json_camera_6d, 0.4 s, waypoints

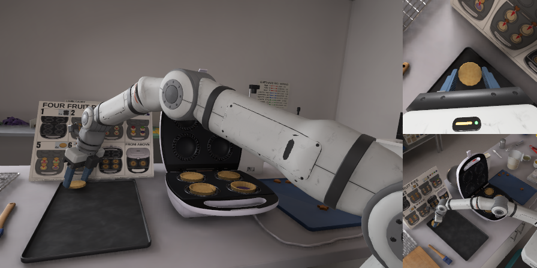R -401 149 826, -43 85 30, 42 -10 90, 55. Base. Camera 327, 7 -99 -15
{"arm": {"position": [-0.401, 0.149, 0.826], "rotation": [-0.800, -0.509, 0.318, 0.423, -0.103, 0.900], "gripper": 0.055}, "base": [0.000, 0.000, 0.000]}

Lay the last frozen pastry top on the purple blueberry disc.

{"arm": {"position": [-0.335, 0.091, 0.810], "rotation": [-0.801, -0.506, 0.318, 0.423, -0.103, 0.900], "gripper": 0.051}, "base": [0.000, 0.000, 0.000]}
